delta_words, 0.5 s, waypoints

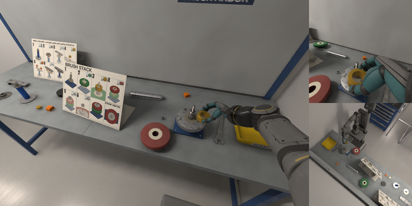R 206 421 379, -61 78 16, 24 -1 97, 44, tips 12 12 104, 18 68 105, 3 68 105. Base. Head 16 43. Camera 624, 0 68 73, 100 0 0

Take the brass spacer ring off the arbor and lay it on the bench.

R right 8 down 133 near 46 ccw 7 close 15t502516498i499489498m500495499 B500500500 E499500
